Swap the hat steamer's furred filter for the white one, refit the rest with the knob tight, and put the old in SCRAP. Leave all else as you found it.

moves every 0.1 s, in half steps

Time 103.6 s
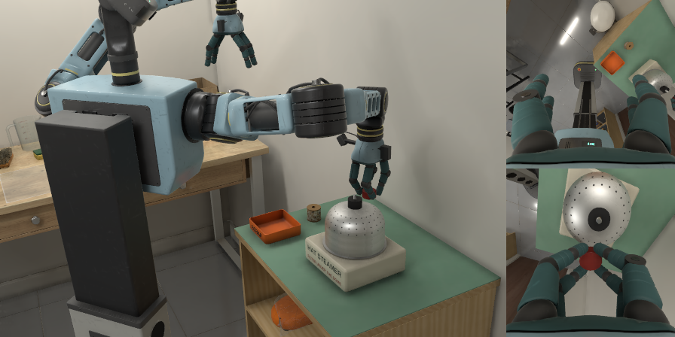C523 R561645546500600500568500573006t519489630i519512630m481513631r481487630e526573479 L479582639500600500591500459112t519566631i519434631m481434631r481566631e408544614

R452494572500460500500e539524531
R463504554502468501500t499507498i501489496m501488495r501512495
R474508536502478501500t499505498i501492497m501490496r501510496
hold
hold
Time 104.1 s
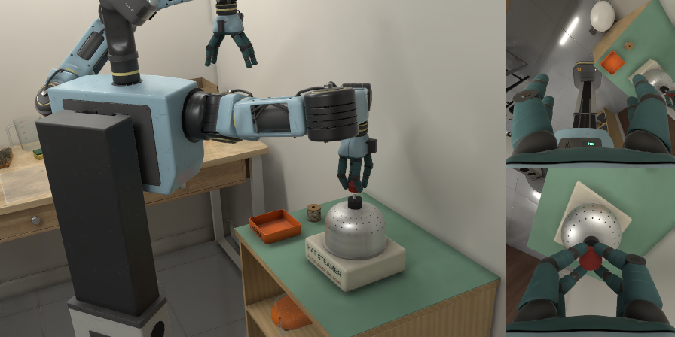C523 R555646555500600500554500584007t519489631i519512631m481513631r481487630e531577483 L479582639500600500591500459112t519566631i519434631m481434631r481566631e408544614

Rm501490496r501510496
hold
R497498500
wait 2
R497502498
R497508498
R497514498
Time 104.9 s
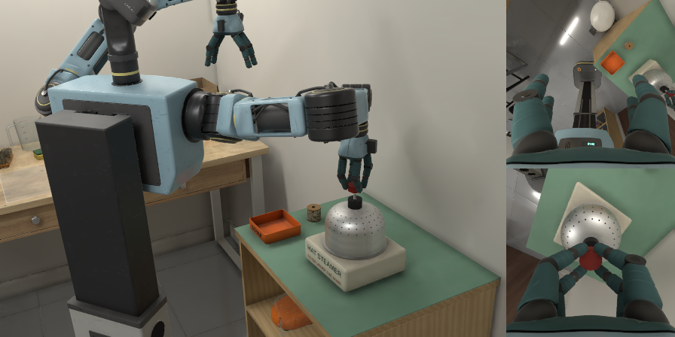C523 R555646555500600500553500585007t519489631i519512631m481513631r481487630e531577484 L479582639500600500591500459112t519566631i519434631m481434631r481566631e408544614

R497518498
R497518498
R497514498
hold
hold
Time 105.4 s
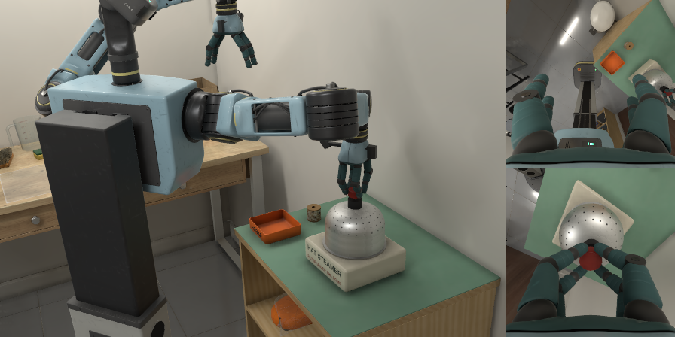C523 R555650555500600500553500585007t519489630i519512631m481514631r481487630e532577484 L479582639500600500591500459112t519566631i519434631m481434631r481566631e408544614

hold
hold
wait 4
R497498498500514500500
R497498498500534500500
R497498498500570500500i501490496m501488495r501511496
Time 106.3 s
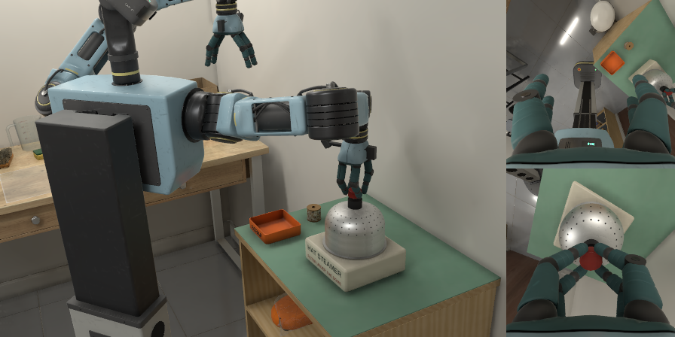C523 R555650555500600500562500578007t519489630i519512631m481514631r481487630e532577484 L479582639500600500591500459112t519566631i519434631m481434631r481566631e408544614

R497498498500604500500
R497498498501628498500t499507497i501488495m501486494r501512495e500502500
R497498498501638498500t499508497i501487494m501485493r501513494
R497498498500642500500i501486494m501484493r501514494
R497498498500642500500i501486494m501484493r501514494
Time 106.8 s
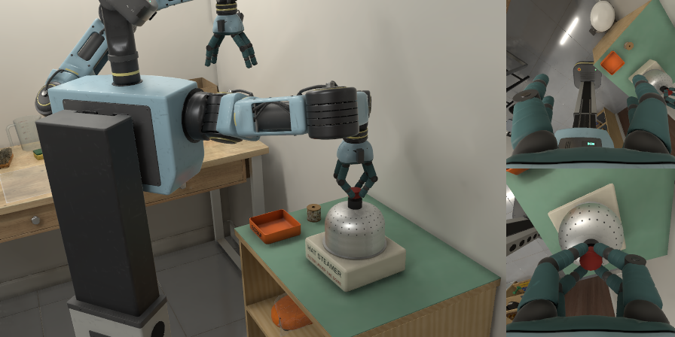C523 R555650555500600500600500502006t519489630i519512630m481513630r481488630e532576484 L479582639500600500591500459112t519566631i519434631m481434631r481566631e408544614

R497498498500642500500i501486494m501484493r501514494
R495498496500644500500i501486494m501484493r501514494e500500497
R495498496501644498500
R495498496501644498500
R495498496500642500500
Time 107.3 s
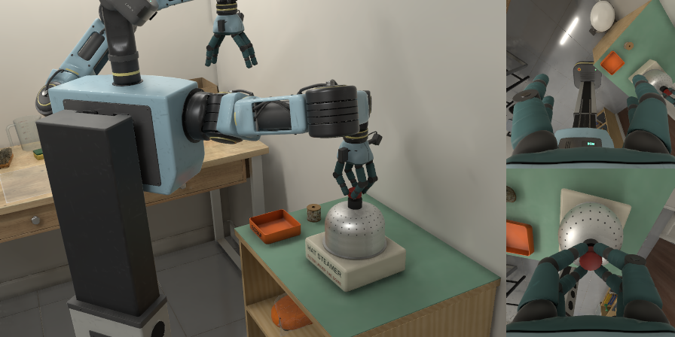C523 R555650555500600500555500417006t519489631i519512630m481513630r481488630e532576484 L479582639500600500591500459112t519566631i519434631m481434631r481566631e408544614

R495498496500642500500
R495498496500644500500e502500501
R495498496500644500500
R495498496500644500500
R495498496500644500500
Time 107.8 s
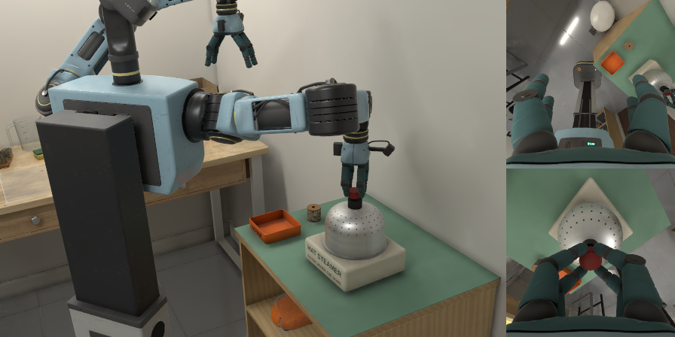C523 R555650555500600500460500408006t519489631i519511630m481513630r481487630e532575484 L479582639500600500591500459112t519566631i519434631m481434631r481566631e408544614

R494498498500644500500e502500501
R494498498500642500500i501488494m501485493r501514494
R494498498500642500500
R494498498500642500500
R494498498500644500500e502500501
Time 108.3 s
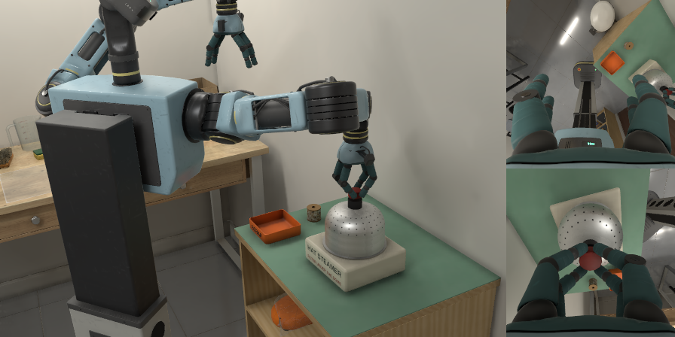C523 R555650555500600500401500484006t519489631i519511630m481513630r481487630e532574485 L479582639500600500591500459112t519566631i519434631m481434631r481566631e408544614

R496498499500644500500
R497498498500642500500
R497498498500642500500
R497498498500642500500
R497498498500644500500e502502501
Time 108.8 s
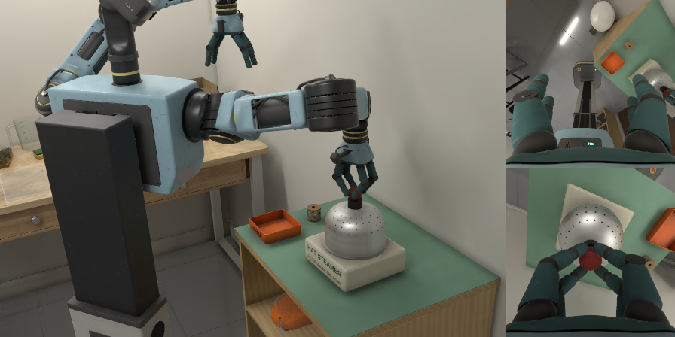C523 R555650555500600500433500575006t519489631i519511630m481513630r481487630e532573485 L479582639500600500591500459112t519566631i519434631m481434631r481566631e408544614

R497498498502644501500
R497498498502636501500
R497498498500598500500
R497498498500554500500
hold
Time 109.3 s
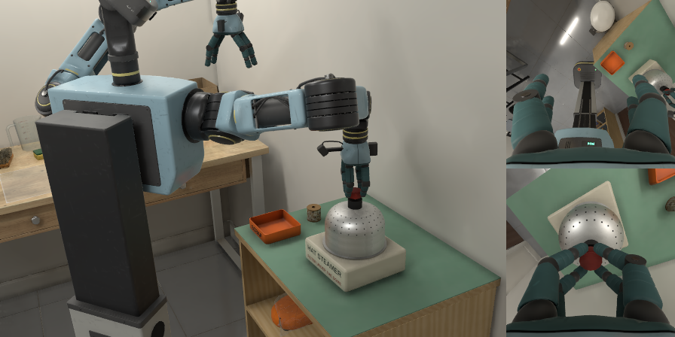C523 R555650555500600500499500600006t519489631i519512630m481513630r481488630e532573485 L479582639500600500591500459112t519566631i519434631m481434631r481566631e408544614

hold
Rt499507497i501489496m501486494r501512495
Rt499508496i501487495m501485493r501514494
Rt500504498i501493498m501492497r501507497
R497498498500498500500t500500501i500500499m500499500r500499500
R497498498500492500500t500497500i500502499m500502500r500498500
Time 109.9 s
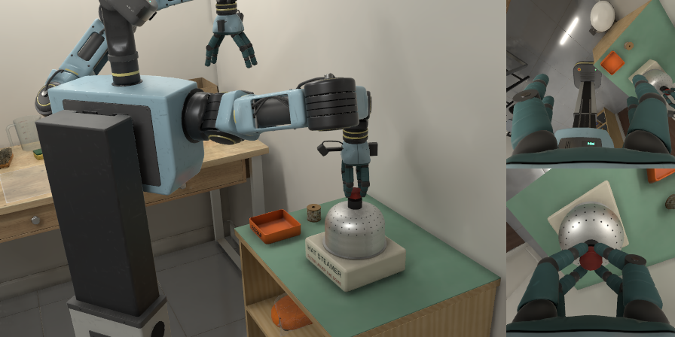C523 R555650555500600500500500600008t519489631i519513631m481514631r481487630e532573485 L479582639500600500591500459112t519566631i519434631m481434631r481566631e408544614

R496500499500484500500t500496500i500504500m500504500r500496500
R496500499500458500500t500491500i500506500m500506500r500493500
R496498499500422500500t499491500i500507500m500508500r500492500
R496498499500388500500t499494500i500506500m500507500r500495500e503510500
R497498500500370500500t500498500i500502500m500501500r500499500
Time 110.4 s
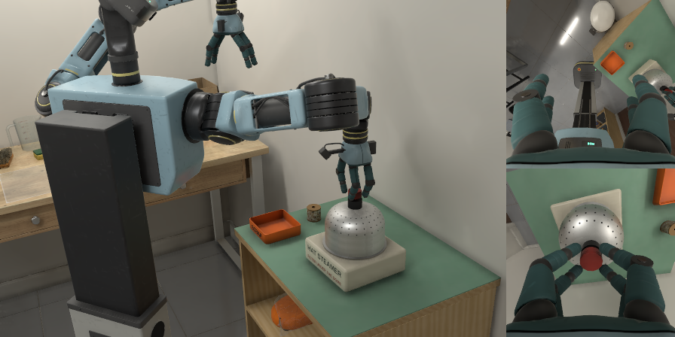C523 R555650555500600500464500593025t518479631i519521631m481522631r481479630e532573485 L479582639500600500591500459112t519566631i519434631m481434631r481566631e408544614

R498498499500364500500
R498498499500362500500
R497498498500360500500
R497498498501360498500
R497498498501360498500e500508497
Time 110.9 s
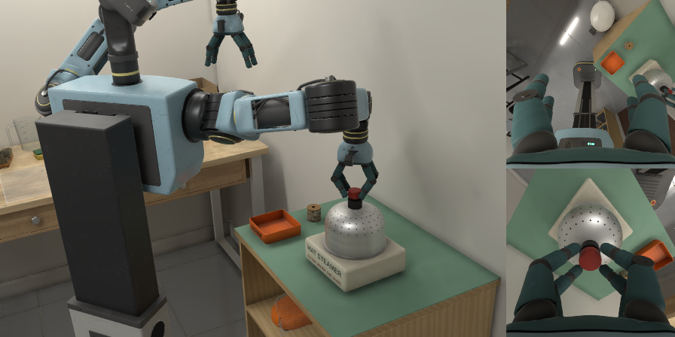C523 R555650555500600500403500523026t519479631i519521631m481521631r481480630e532573485 L479582639500600500591500459112t519566631i519434631m481434631r481566631e408544614

R497498498500360500500
R497498500498360499500
R497500498498360499500
R497500500500360500500
R496498499500360500500e501506498
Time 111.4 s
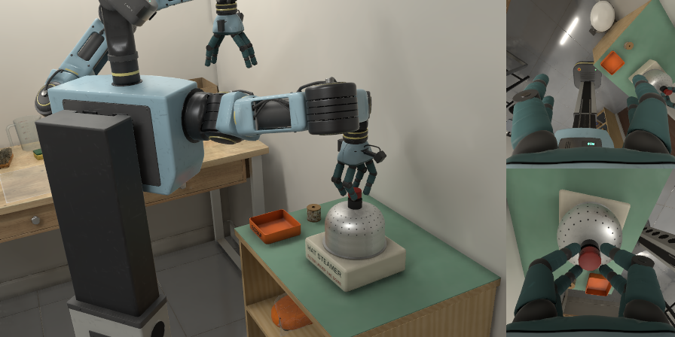C523 R555650555500600500427500432026t519479631i519521631m481521631r481480630e532574485 L479582639500600500591500459112t519566631i519434631m481434631r481566631e408544614

R496498499500360500500
R497498498500360500500
R498498499500360500500
R498498499500360500500
R497498500500360500500e501508498
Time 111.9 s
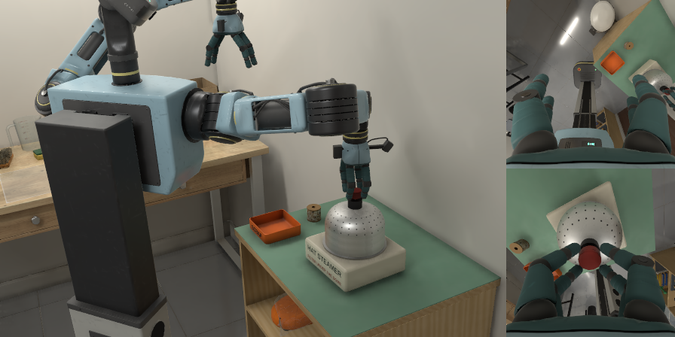C523 R555650555500600499516499401026t519479631i519521631m481521631r481480630e532575485 L479582639500600500591500459112t519566631i519434631m481434631r481566631e408544614

R496498499500360500500
R496498499500360500500
R497498498500360500500
R498498499500360500500
R498498499500360500500e501506498
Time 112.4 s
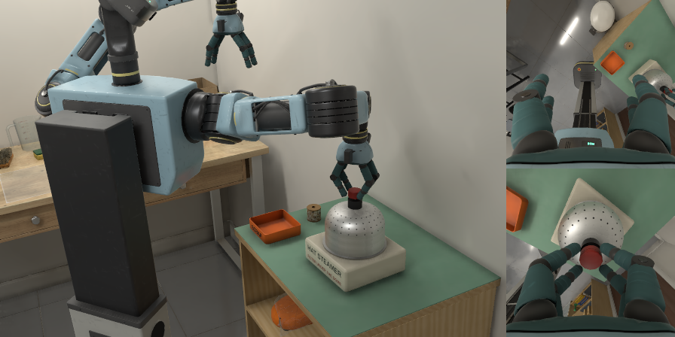C523 R555650555500600500591500459026t519479631i519521631m481521631r481480630e532576484 L479582639500600500591500459112t519566631i519434631m481434631r481566631e408544614

R498498499500360500500
R497498498500360500500
R497500498500360500500
R496500499500360500500e501508498
R496498499500382500500
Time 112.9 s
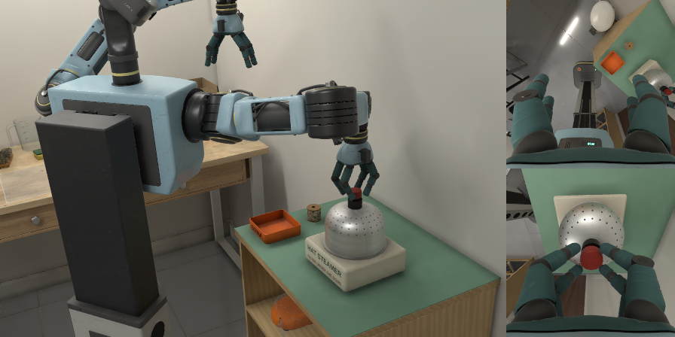C523 R555650555500600500585500553026t519479631i519521631m481521631r481480630e532576484 L479582639500600500591500459112t519566631i519434631m481434631r481566631e408544614

R497498500500424500500
hold
hold
hold
hold
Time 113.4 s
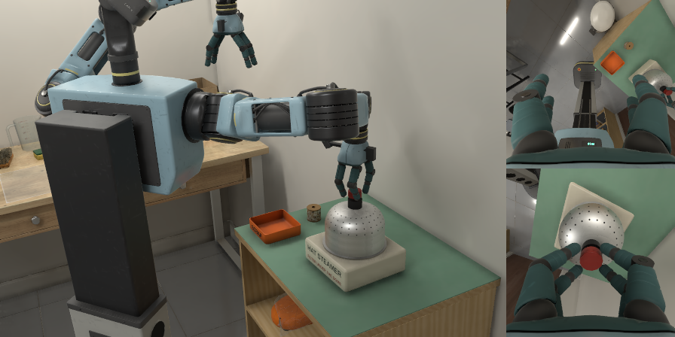C523 R555650555500600500563500578026t519479631i519521631m481521631r481480630e532577484 L479582639500600500591500459112t519566631i519434631m481434631r481566631e408544614

R497498498500502500500t500505500i500495500m500495500r500504500
R497498498500506500500t500503500i500499500m500499500r500501500
R496498499500508500500t500504499i500494499m500493498r500506499
R496498499500512500500t500504500i500496500m500496500r500503500
R496498499500520500500i500497501r500503501
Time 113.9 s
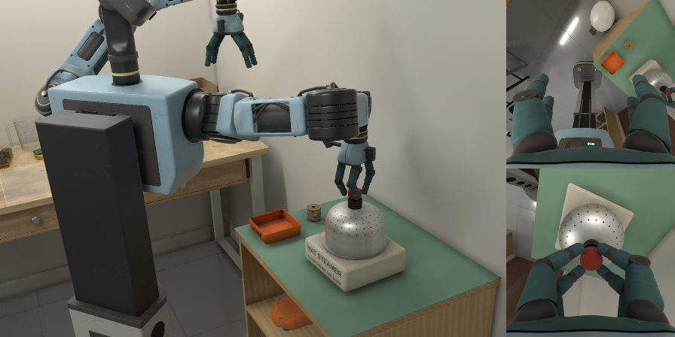C523 R555650555500600500567500574015t519484630i519516630m481517631r481484630e532577484 L479582639500600500591500459112t519566631i519434631m481434631r481566631e408544614

R497498498500532500500t500503501i500497501m500502501r500502501
R497498498500564500500t500504500i500502500r500503500
R497498498500598500500i500502500r500504500
R498498499500622500500t500502499i500495498m500494498r500504499
R498498499501634498500t500505498i500487496m500487496r500509497e500500500
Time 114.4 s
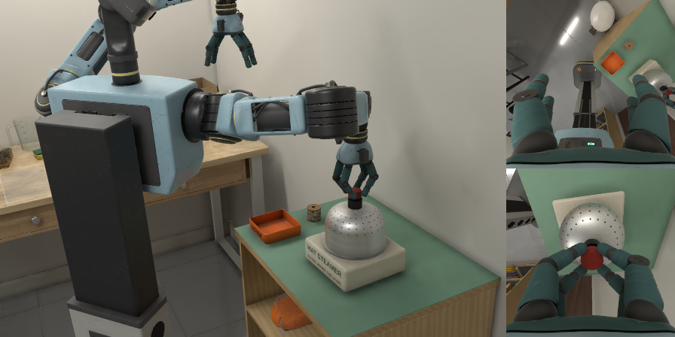C523 R555650555500600500596500527012t519487631i519516631m481517631r481487631e532576484 L479582639500600500591500459112t519566631i519434631m481434631r481566631e408544614

R498500499501636498500t500509496i500481493m500482493r500513494
R497500498500638500500m500486495r500513494
R497498498500638500500i500486494r500513494
R495498496500640500500m500489496
R495498496500640500500e502502501
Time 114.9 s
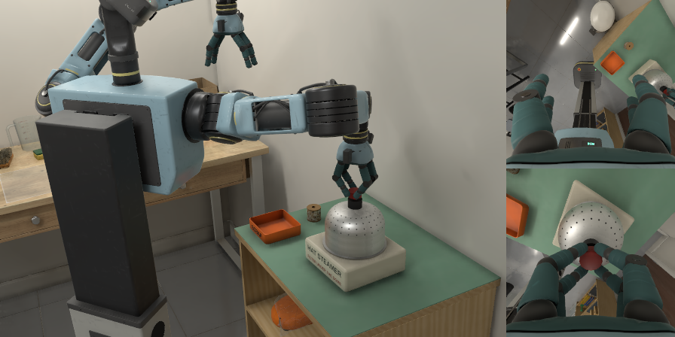C523 R555650555500600500577500436008t519489630i519513630m481513630r481488630e532575484 L479582639500600500591500459112t519566631i519434631m481434631r481566631e408544614

R495498496500638500500
R495498496500638500500
R495498496500638500500
R495498496500640500500
R494498498500640500500e502502501
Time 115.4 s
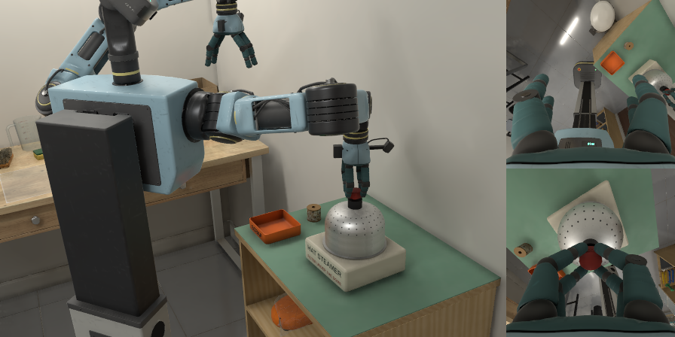C523 R555650555500600500490500400007t520489630i519512630m481513630r481488630e532575484 L479582639500600500591500459112t519566631i519434631m481434631r481566631e408543614

R494498498500638500500
R494498498500638500500
R494498498500638500500
R494498498500638500500
R494498498500638500500e502500501
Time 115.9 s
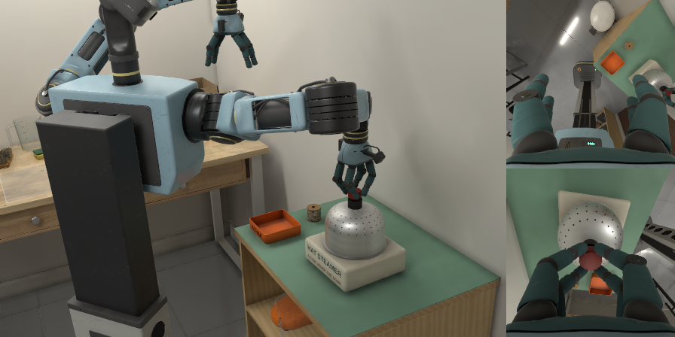C523 R555650555500600500412500452007t520489630i519512630m481513630r481488630e532574485 L479582639500600500591500459112t519566631i519434631m481434631r481566631e408544614

R495498496500640500500
R495498496500640500500i500486494m500488494
R495498496500640500500
R494498498500638500500e503502502
R495498496500638500500
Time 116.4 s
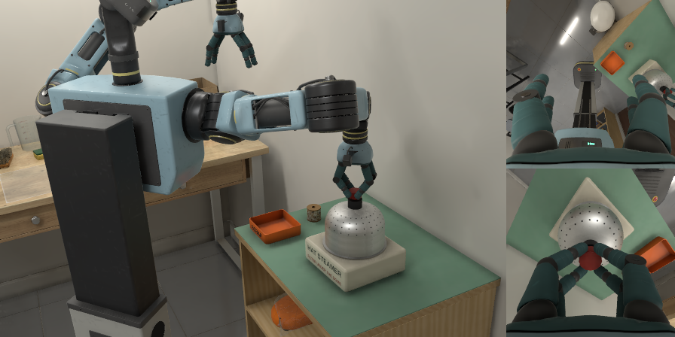C523 R555650555500600500411500545007t520489630i519512630m481512630r481488630e532573485 L479582640500600500591500459112t519566631i519434631m481434631r481566631e408544614

R495498496502638501500
R495498496502638501500
R494498498502638501500
R494498498500632500500e504502505
R494498498500596500500
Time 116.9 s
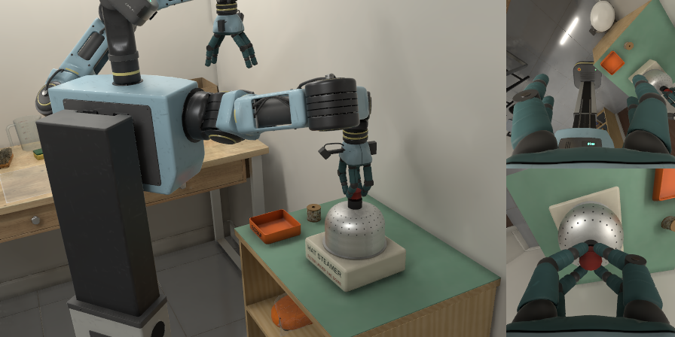C523 R555650555500600500485500599006t520490630i519512630m481513630r481488630e532573485 L479582639500600500591500459112t519566631i519434631m481434631r481566631e408543614

R494498498500554500500
hold
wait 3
R496498499
hold
hold
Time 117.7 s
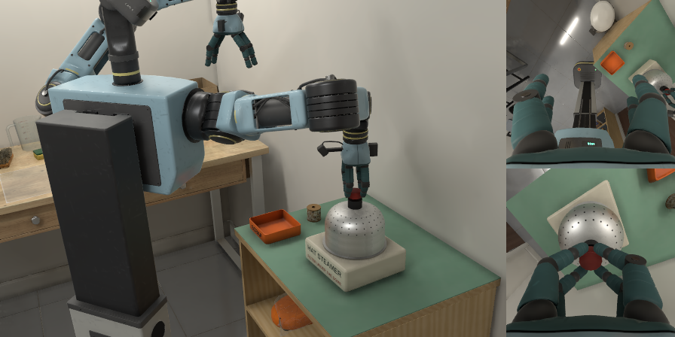C523 R555650555500600500501500600006t520490630i519512630m481513630r481488630e532573485 L479582639500600500591500459112t519566631i519434631m481434631r481566631e408544614

hold
R495498496500498500500t499506497i500488494m500489495r500512494
R495498496500494500500t499501499i500494497m500495498r500505497
R494498498500486500500t499493501i500504500m500503501r500496500
R494498498500474500500t499490501i500508501m500507501r500492501
R494498498500440500500t499490501i500508501m500508501r500492501
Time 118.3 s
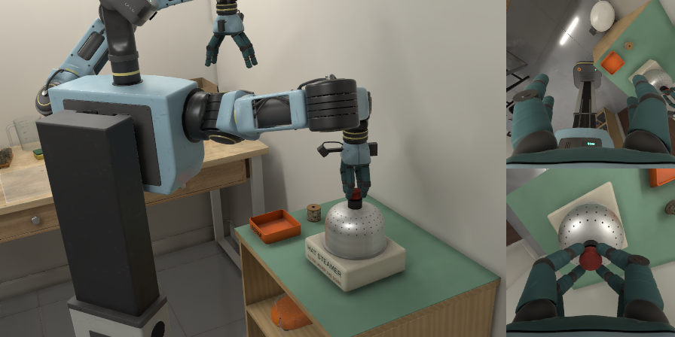C523 R555650555500600500492500600018t519482631i519517630m481517630r481483630e532573485 L479582639500600500591500459112t519566631i519434631m481434631r481566631e408544614

R497498498500404500500i500508501m500507501r500493501
R498498499500376500500t500498501i500503501r500497501
R498498499500364500500t500501500i500501500m500501500e501508498
R497498500500362500500i500499500m500499500
R497498500500360500500t500501500r500501500
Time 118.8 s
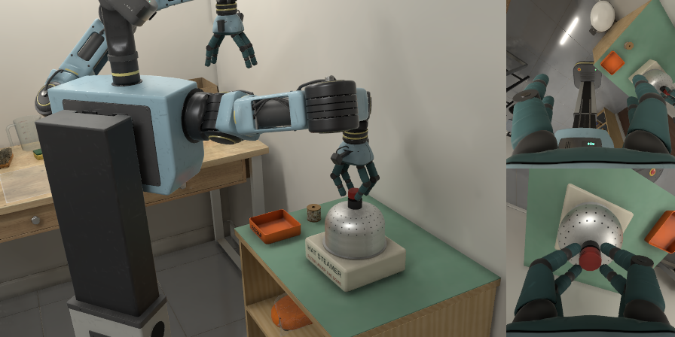C523 R555650555500600500419500559025t519479631i519521631m481521631r481479631e532574485 L479583639500600500591500459112t519566631i519434631m481434631r481566631e408544614

R497498498500360500500
R497498498500360500500
R497498498501360498500e500506497
R497498500501360498500
R497498500500360500500
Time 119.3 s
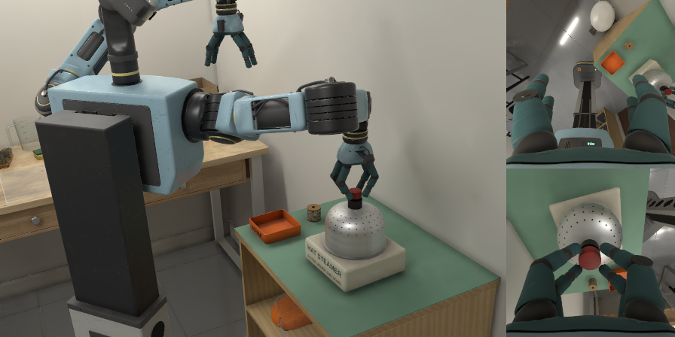C523 R555650555500600500406500465025t519479631i519521631m481521631r481479631e532574485 L479582639500600500591500459112t519566631i519434631m481434631r481566631e408544614

R497498498498360499500
R497498498500360500500
R497498498500360500500e501506498
R496498499500360500500
R496498499500360500500
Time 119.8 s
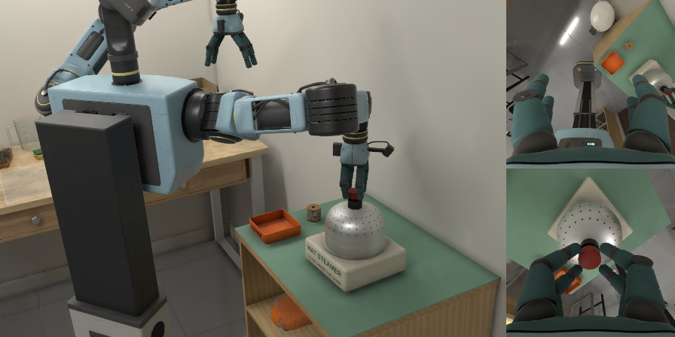C523 R555650555500600500477500403025t519479631i519521631m481521631r481479631e532575485 L479582639500600500591500459112t519566631i519434631m481434631r481566631e408544614

R497498500500360500500
R498500499500360500500e502504501
R498498499501360498500
R497498498501360498500
R496498499500360500500e501508498
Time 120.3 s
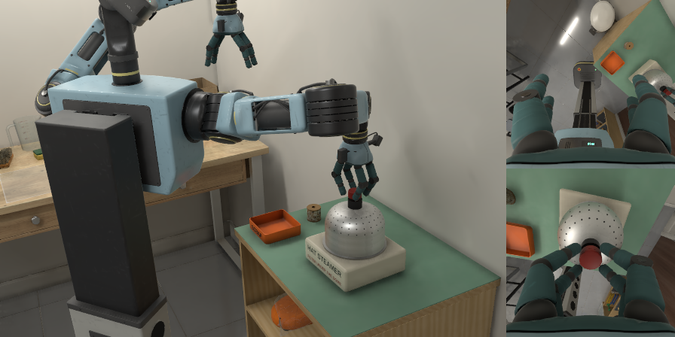C523 R555650555500600500569500427025t519479631i519521631m481521631r481479631e532575484 L479582639500600500591500459112t519566631i519434631m481434631r481566631e408544614

R496498499500360500500
R497498500500360500500
R498498499500360500500
R498500499500360500500
R497498498500360500500e502506501
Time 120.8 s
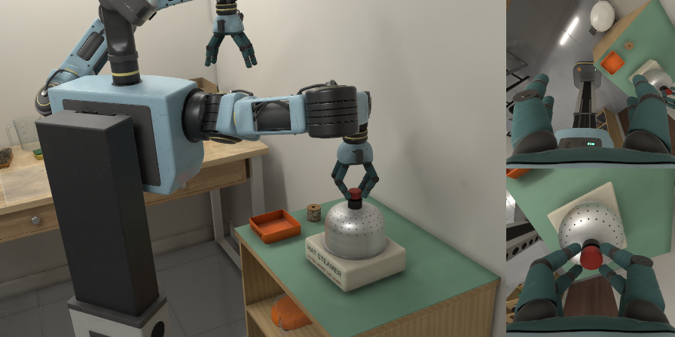C523 R555650555500600500599500517025t519479631i519521631m481521631r481479631e532576484 L479582639500600500591500459112t519566631i519434631m481434631r481566631e408544614

R497498498500360500500
R497498498500366500500
R497498498500402500500
hold
R497498500
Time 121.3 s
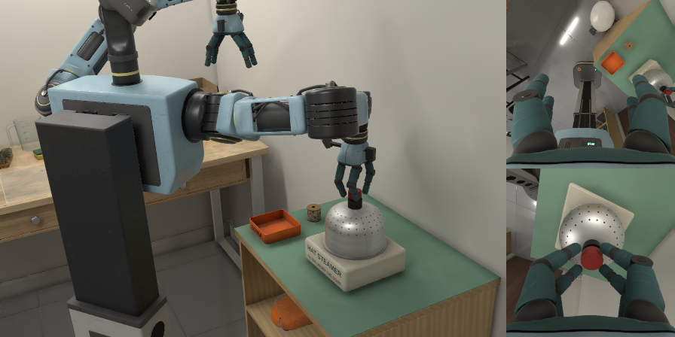C523 R555650555500600500564500577025t519479631i519521631m481521631r481479631e532576484 L479582639500600500591500459112t519566631i519434631m481434631r481566631e408544614

hold
hold
hold
R497500498498502499500t500505500i500495500m500490500r500506500
R498500499500504497500
R498500499500508497500t500505500i500495500m500495500r500506500
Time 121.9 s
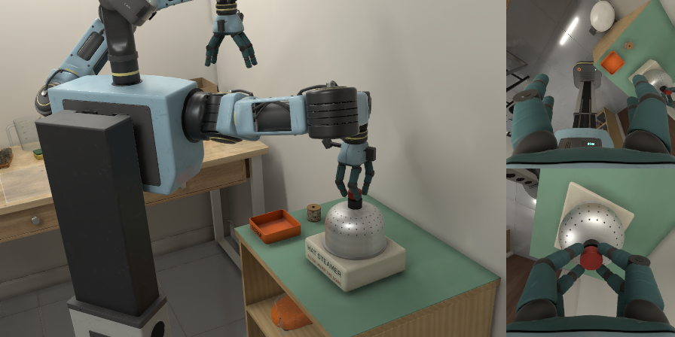C523 R555650555500600500564500577017t519484631i519517631m481515632r481484631e532576484 L479582639500600500591500459112t519566631i519434631m481434631r481566631e408544614

R496500499500512500500t500505500i500495500m500501500r500506500
R496498499500520500500t500505500i500495500m500502499r500505500
R496498499500532500500t500502499i500497499m500494498r500503499
R496498499500564500500t500505497i500491496m500487496r500509496e503508502
R498498499501598498500t500508496i500486494m500482494r500513494
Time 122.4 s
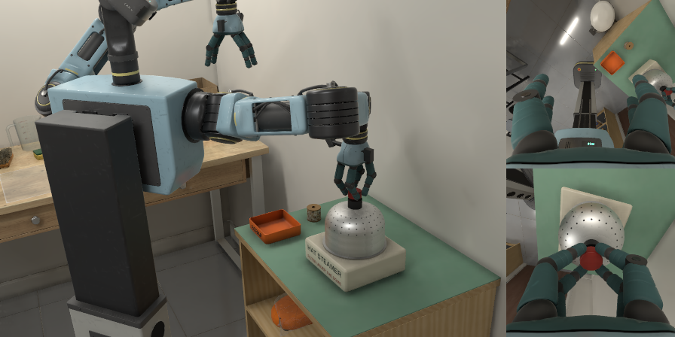C523 R555651555500600499581500559010t519487630i519514631m481514631r481488631e532576484 L479582639500600500591500459112t519566631i519434631m481434631r481566631e408544614

R497498498501622498500m500485494r500513494
R496498499501634498500t500508497i500486494m500485494r500514493
R496498499503636500500r500515493
R497498498503638500500m500485494
R497496498503638500500e500502500
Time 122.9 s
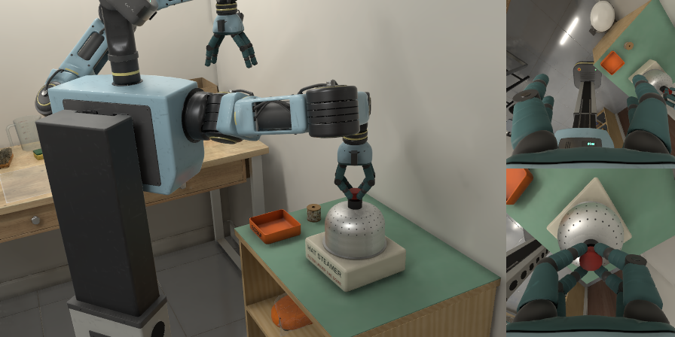C523 R555651555500600500596500470008t519488630i519513631m481512631r481488630e532576484 L479582639500600500591500459112t519566631i519434631m481434631r481566631e408544614

R497496498500640500500
R497496498500640500500
R497496498500640500500
R496498499501638498500
R497498498501638498500e500498500
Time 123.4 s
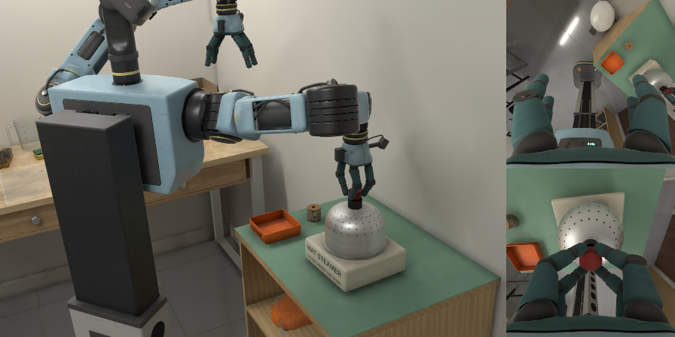C523 R555651555500600500529500404008t519488630i519513630m481512631r481488630e532575485 L479582639500600500591500459112t519566631i519434631m481434631r481566631e408543614

R495498496501638498500
R495496496500638500500
R496496499500640500500e503504502
R496496499500640500500
R496496499501640498500
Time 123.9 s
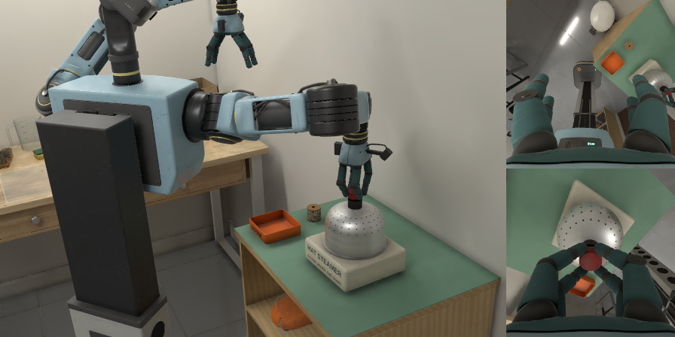C523 R555651555500600499437500422008t519488630i519512630m481512631r481488631e532575485 L479582639500600500591500459112t519566631i519434631m481434631r481566631e408544614

R495496496501638498500
R495498496501638498500
R495498496500638500500e502500501
R497498498500638500500
R497496498500640500500
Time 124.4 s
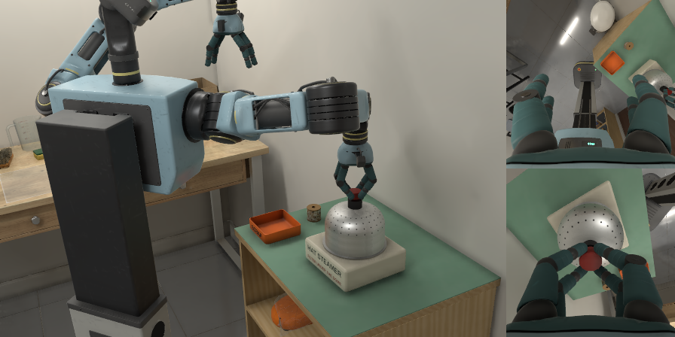C523 R555651555500600499400500508008t519488630i519512630m481512631r481488631e532574485 L479582639500600500591500459112t519566631i519434631m481434631r481566631e408544614

R495496496501640498500
R494496498501640498500e500498500
R494498498503638500500
R494498498503638500500
R495496496502638501500
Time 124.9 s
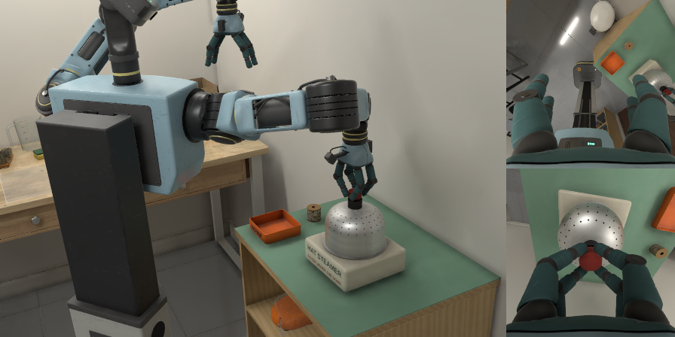C523 R555651555501600500450500587007t519488630i519512630m481512631r481488631e532573485 L479582639500600500591500459112t519566631i519434631m481434631r481566631e408544614

R496496499500632500500e503502502
R496496499500596500500
R496496499500554500500
hold
Rt499507497i501487494m501485493r501514493
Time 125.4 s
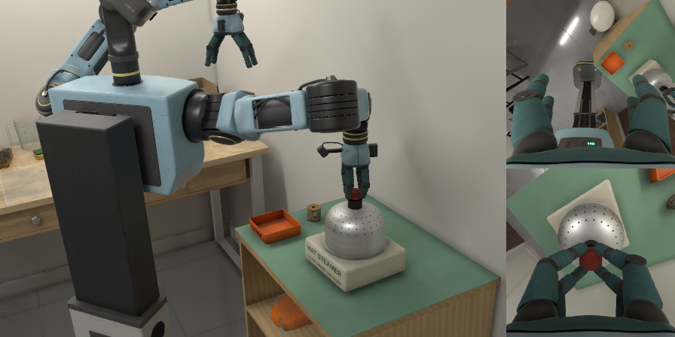C523 R555651555500600499500501600007t519488630i519512630m481512631r481488631e532574485 L479582639500600500591500459112t519566631i519434631m481434631r481566631e408544614

hold
hold
R494496498501498498500t500504498i501494497m501492497r501507497
R495496496501494498500t501500500i500501500m500501500r500500501
R495496496500488500500t500498500i500502500m500502500r500498500
R496496499500474500500t500496500i500504500m500504500r500496500
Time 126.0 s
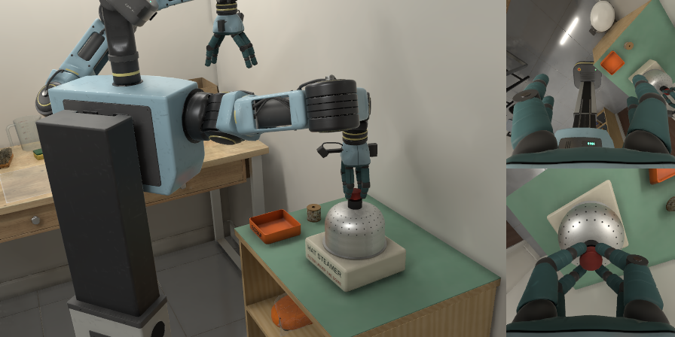C523 R555651555500600500496500600012t519487630i519515631m481515631r481486631e532573485 L479582639500600500591500459112t519566631i519434631m481434631r481566631e408544614

R496496499500440500500t499493500i500506500m500506499r500494499
R496498499500404500500t499493501i500506500m500507500r500493500
R497498498500378500500i500504500m500506500r500495500
R498498499498366499500m500502500r500498500e503510500
R498498499498362499500
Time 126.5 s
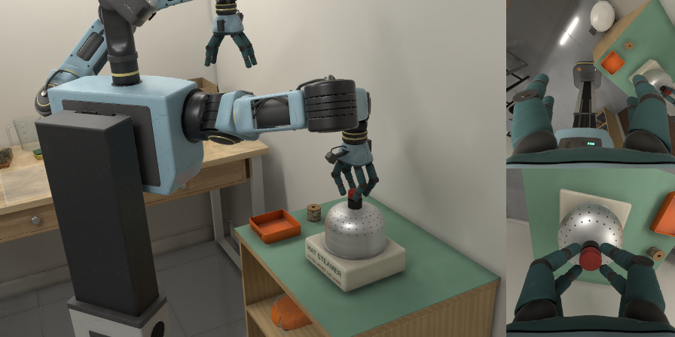C523 R555651555500600500432500573025t518479631i519521631m481521631r481479631e532573485 L479582639500600500591500459112t519566631i519434631m481434631r481566631e408544614

R497498500498360499500
R496498499497360500500
R496498499499360502500
R497498498500360500500e502506501
R497498498500360500500
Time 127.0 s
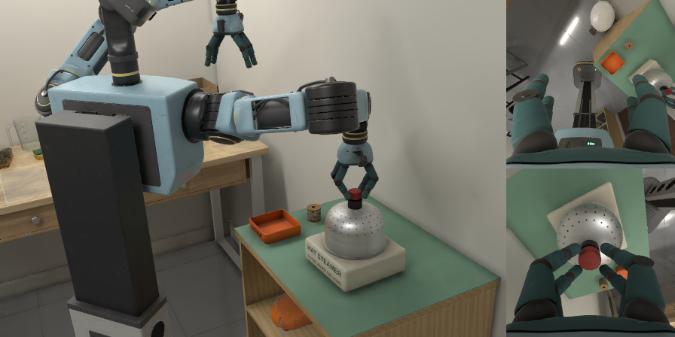C523 R555651555500600500401500484025t518479631i519521631m481521631r481479631e532574485 L479582639500600500591500459112t519566631i519434631m481434631r481566631e408544614

R497498498500360500500
R497500498498360499500
R498500499498360499500e503508500
R497498500498360499500
R497498500500360500500
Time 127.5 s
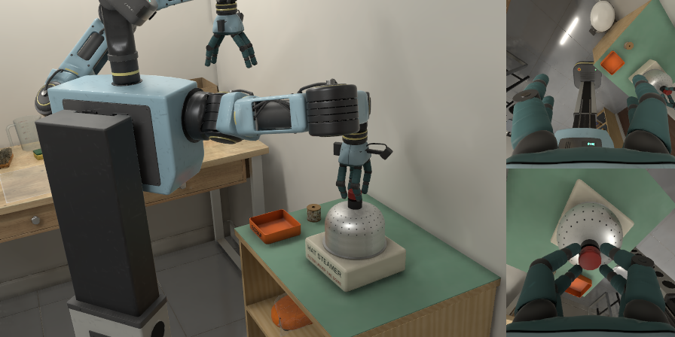C523 R555651555500600499459500409025t518479631i519521631m481521631r481479631e532575485 L479582639500600500591500459112t519566631i519434631m481434631r481566631e408544614

R496498499500360500500
R497498498500360500500
R497498498500358500500e500504500
R498498499500358500500
R498498499500360500500
